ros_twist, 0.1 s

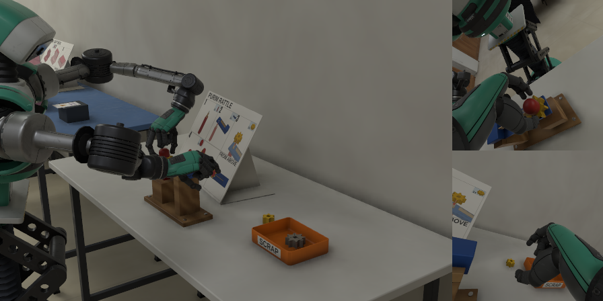R 548 -53 914, 64 22 -73, 76 -10 64, 35, tips 15 12 124, 15 81 125, 6 44 74, -10 40 66, -21 39 59. L 463 175 928, 1 1 -100, 94 34 1, 43, tips 15 -18 124, 24 -75 125, 6 -75 125, -10 -41 64, -22 -39 59. Base. Camera 235 -1553 1484, 23 92 -31, 97 -25 -2

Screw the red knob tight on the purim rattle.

right_twist: {linear: {x: 0.000, y: 0.000, z: 0.000}, angular: {x: 0.00, y: 0.00, z: 0.00}}
right_gripper: {position: 0.036}
right_thumb: {thumb_x: 0.000, thumb_y: 0.000, thumb_z: 0.000}
right_index: {index_x: 0.000, index_y: 0.000, index_z: 0.000}
right_middle: {middle_x: 0.000, middle_y: 0.000, middle_z: 0.000}
right_ring: {ring_x: 0.000, ring_y: 0.000, ring_z: 0.000}
right_little: {little_x: 0.000, little_y: 0.000, little_z: 0.000}
left_twist: {linear: {x: -0.007, y: -0.004, z: 0.005}, angular: {x: 0.00, y: -0.03, z: 2.02}}
left_gripper: {position: 0.043}
left_thumb: {thumb_x: 0.000, thumb_y: 0.000, thumb_z: 0.000}
left_index: {index_x: 0.000, index_y: 0.000, index_z: 0.000}
left_middle: {middle_x: 0.000, middle_y: 0.000, middle_z: 0.000}
left_ring: {ring_x: 0.000, ring_y: 0.000, ring_z: 0.000}
left_little: {little_x: 0.007, little_y: 0.002, little_z: 0.013}
cmd_vel: {linear: {x: 0.000, y: 0.000}, angular: {z: 0.00}}
